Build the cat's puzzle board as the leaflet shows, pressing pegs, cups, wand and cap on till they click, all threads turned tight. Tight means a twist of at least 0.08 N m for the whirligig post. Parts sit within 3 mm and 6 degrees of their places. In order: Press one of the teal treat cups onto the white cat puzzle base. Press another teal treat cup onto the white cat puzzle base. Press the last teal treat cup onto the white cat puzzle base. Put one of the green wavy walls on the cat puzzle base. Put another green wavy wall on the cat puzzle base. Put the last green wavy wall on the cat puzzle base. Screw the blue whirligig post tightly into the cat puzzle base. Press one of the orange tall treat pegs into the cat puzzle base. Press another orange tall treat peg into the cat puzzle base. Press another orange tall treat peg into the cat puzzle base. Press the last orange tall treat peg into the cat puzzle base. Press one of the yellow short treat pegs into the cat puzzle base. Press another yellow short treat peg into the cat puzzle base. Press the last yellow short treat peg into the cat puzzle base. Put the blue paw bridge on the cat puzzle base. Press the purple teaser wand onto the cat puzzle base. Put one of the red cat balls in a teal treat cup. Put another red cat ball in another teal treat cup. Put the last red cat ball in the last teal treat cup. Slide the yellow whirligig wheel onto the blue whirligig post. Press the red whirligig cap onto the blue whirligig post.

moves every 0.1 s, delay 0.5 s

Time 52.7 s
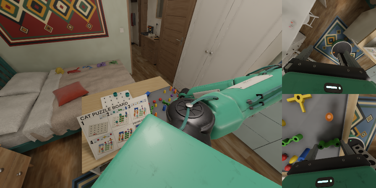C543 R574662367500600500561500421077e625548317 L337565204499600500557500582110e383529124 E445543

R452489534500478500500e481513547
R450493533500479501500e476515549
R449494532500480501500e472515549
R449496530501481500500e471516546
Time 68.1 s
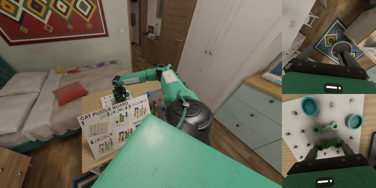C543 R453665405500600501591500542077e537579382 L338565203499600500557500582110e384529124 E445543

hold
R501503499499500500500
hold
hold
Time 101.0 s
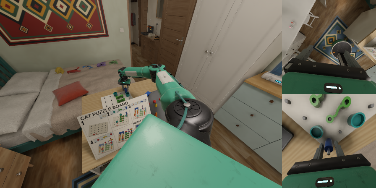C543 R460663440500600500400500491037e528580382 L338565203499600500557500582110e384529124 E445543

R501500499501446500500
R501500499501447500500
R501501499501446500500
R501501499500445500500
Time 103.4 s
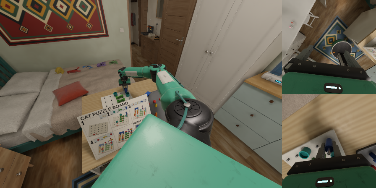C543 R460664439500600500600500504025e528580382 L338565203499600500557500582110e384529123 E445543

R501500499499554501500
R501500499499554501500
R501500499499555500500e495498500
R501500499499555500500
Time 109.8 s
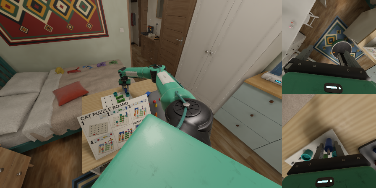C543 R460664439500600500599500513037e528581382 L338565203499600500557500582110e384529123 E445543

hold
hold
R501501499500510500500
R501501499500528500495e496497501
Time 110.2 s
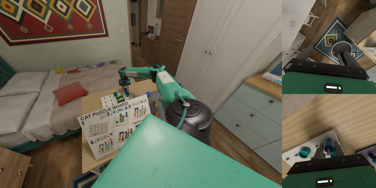C543 R460664439500600500599500516029e528581382 L338565203499600500557500582110e384529123 E445543

R501501499500542500500
R501501499500550500500
R501501499499553500500
R501501499499554500500
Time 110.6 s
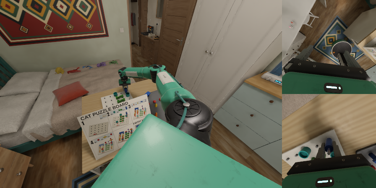C543 R460664439500600500599500510025e528581382 L338565203499600500557500582110e384529123 E445543

R501501499499555500500
R501501499499554500500
R501501499500554500500
R501501499500554500500
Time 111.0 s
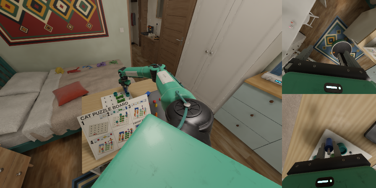C543 R460664439500600500581500442025e528580382 L338565203499600500557500582110e384529123 E445543

R501501499499554500500
R501501499499554500500
R501501499499554500500e497497499
R501501499499555501500
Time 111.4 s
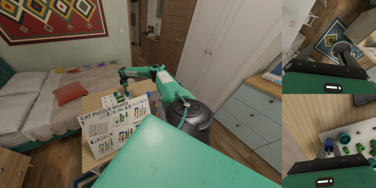C543 R460664439500600500511500401025e528580382 L338565203499600500557500582110e384529124 E445543

R501501498499554500500
R501501498499554500500
R501500498499554501500
R501500498499554501500
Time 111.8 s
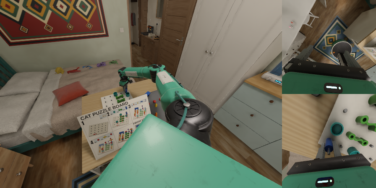C543 R460664440500600500434500425025e528580382 L338565203499600500557500582110e384529124 E445543

R501500498499554501500
R501500498499554501500
R501500498499554501500
R501500498499554500500
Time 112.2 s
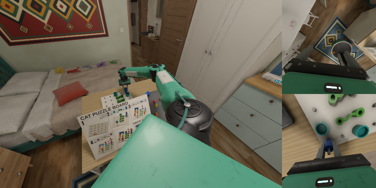C543 R460664440500600500400500498025e528580382 L338565203499600500557500582110e384529123 E445543

R501500498499554500500e496497500
R501501498499555501500
R501501498499552500500
R501500499499548500500
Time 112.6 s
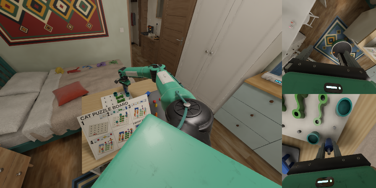C543 R461664439500600500431500573025e528580382 L338565203499600500557500582110e384529123 E445543

R501500499499535500500
R501500499500516500500
hold
hold
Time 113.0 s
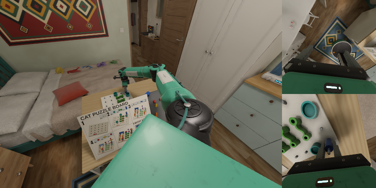C543 R461664439500600500506500600025e528579382 L338565203499600500557500582110e384529123 E445543

R501500499500500500512
hold
hold
hold
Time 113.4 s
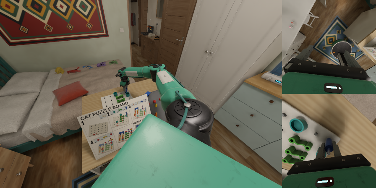C543 R461664439500600500537500593025e528579382 L338565203499600500557500582110e384529123 E445543

R500501499500497500500
R500501499500481500500
R501500499500463500500
R501500499500453500500
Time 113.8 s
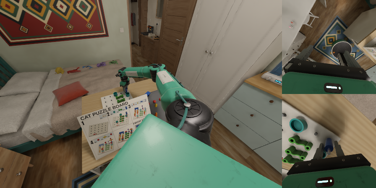C543 R461664439500600500537500593037e528579382 L338565203499600500557500582110e384529124 E445543

R501500500501448501500
R500500500501446501500
R501500499501446500500
R501501499501446500500
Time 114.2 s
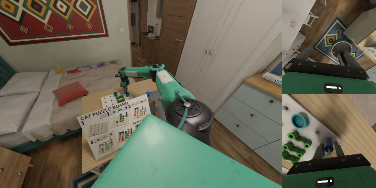C543 R461664439500600500509500600037e528580382 L338565203499600500557500582110e384529123 E445543

R500500500501446500500
R500500500501446500500e495497500
R500500499501446500500
R501500499501446500500
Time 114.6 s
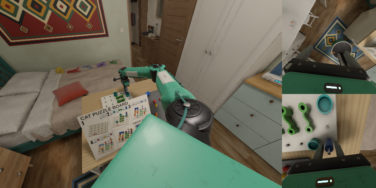C543 R460664439500600500434500575037e528580382 L338565203499600500557500582110e384529124 E445543

R501501499501445500500
R501500499501446500500
R500500499500446500500
R500500499500446500500
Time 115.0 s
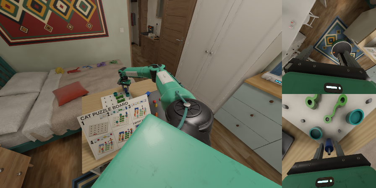C543 R460664440500600500400500502037e528580382 L338565203499600500557500582110e384529123 E445543

R500501499501446500500
R501500499501446500500
R501500499501446500500
R501500499501446500500
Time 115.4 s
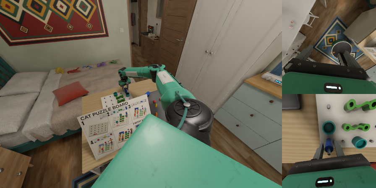C543 R460664439500600500432500427037e528580382 L338565203499600500557500582110e384529123 E445543

R501500499500446500500
R501500499500446500500
R501501499500446500500e496497500
R501501499501446500500
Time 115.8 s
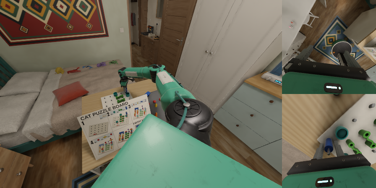C543 R460664439500600500508500400037e528581382 L338565203499600500557500582110e384529123 E445543

R500500500501447500500
R501500499500450500500
R502500499500457500500
R501500499500474500500
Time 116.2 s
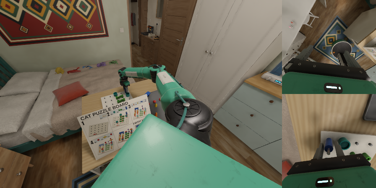C543 R460664439500600500579500439037e528580382 L338565203499600500557500582110e384529123 E445543

hold
hold
R501500500501500500484
hold
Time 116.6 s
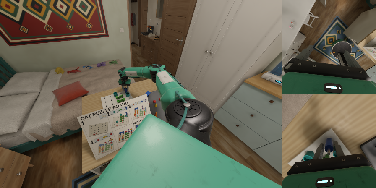C543 R460664439500600500600500509037e528580382 L338565203499600500557500582110e384529124 E445543

hold
R501501499
R501501499500504500500
R501501499499519500495
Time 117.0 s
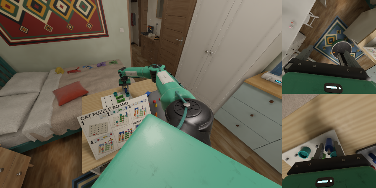C543 R460664439500600500599500517036e528580382 L338565203499600500557500582110e384529124 E445543

R501501499499536501500
R501501499500547501500
R501501499499552500500
R501501499499554501500
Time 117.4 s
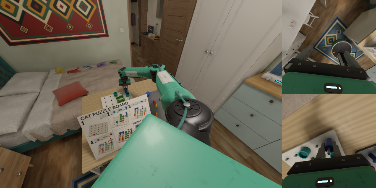C543 R460664439500600500599500515025e528580382 L338565203499600500557500582110e384529124 E445543

R501501499500554501500
R501501499499554500500
R501501499499554500500e495497500
R501501499499554500500
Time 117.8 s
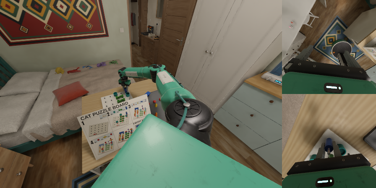C543 R460664439500600500587500450025e528580382 L338565203499600500557500582110e384529123 E445543

R501501499499554500500
R501501499500555500500
R501501499499554500500
R502501499499554501500
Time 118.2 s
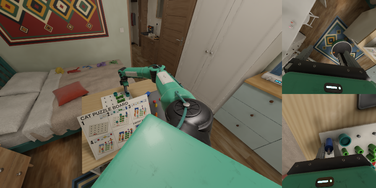C543 R460664439500600500522500402025e528580382 L338565203499600500557500582110e384529123 E445543

R502501499499554500500
R502501499499554500500
R501501498499554500500
R501501498499554500500
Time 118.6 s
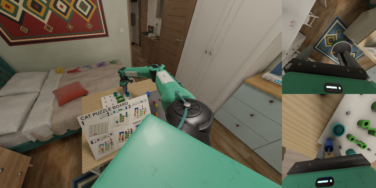C543 R460664440500600500442500418025e527580382 L338565203499600500557500582110e384529123 E445543

R501501498499554501500
R501501498499554501500e498498500
R501501498499554500500
R501501498499554500500
